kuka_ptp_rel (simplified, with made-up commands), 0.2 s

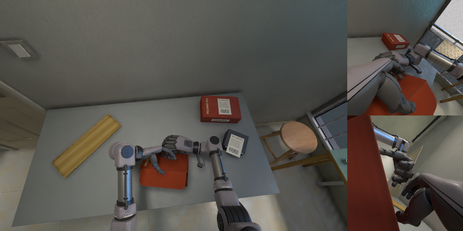R joints 11 -4 66 88 -81 -94, 426 34 112, 2 80 -60, 20 58 79, 40, tips 16 19 124, 23 74 125, 5 74 125, -13 75 122, -34 75 110. L joints -3 -10 111 46 -103 7, 334 27 191, -60 -62 -51, -80 53 29, 69, tips 13 -7 124, 25 -91 126, 5 -92 125, -15 -92 121, -37 -91 108. Torso joints 592. Base. Head 0 63. Camera 223 0 905, 45 0 -89, 0 -100 0

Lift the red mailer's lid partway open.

R: PTP_REL {A1 0.13, A2 -0.12, A3 0.85, A4 -0.26, A5 0.01, A6 0.97}
R: GRIP(54.5)
L: PTP_REL {A1 -1.33, A2 2.60, A3 4.95, A4 2.52, A5 -1.27, A6 2.39}
L: GRIP(90.4)
L: SET_thumb({thumb_x 1.2, thumb_y 10.6, thumb_z -0.8})
L: SET_index({index_x 0.7, index_y -6.1, index_z -0.4})
L: SET_middle({middle_x 0.0, middle_y -6.9, middle_z 0.1})
L: SET_ring({ring_x -0.7, ring_y -6.5, ring_z 0.1})
L: SET_little({little_x -1.5, little_y -5.1, little_z -2.8})
